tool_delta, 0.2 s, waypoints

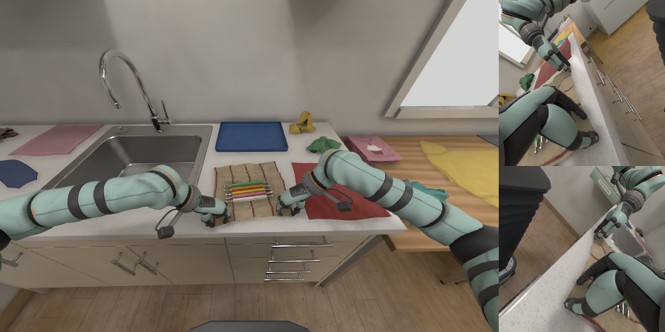R 112 441 266, 0 100 -1, -100 0 -3, 14, tips 13 20 104, 13 58 105, 5 36 62. L -89 440 236, 0 100 0, -96 0 -28, 14, tips 13 -21 105, 13 -58 105, 5 -36 62. Base. Head 0 35. Camera 1363, 0 68 73, 100 0 0

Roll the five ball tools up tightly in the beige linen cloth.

R500500502500500498499t500501500i500500500m500500500 L500500502500500500501t500500500i501499500m500500500 B500500500
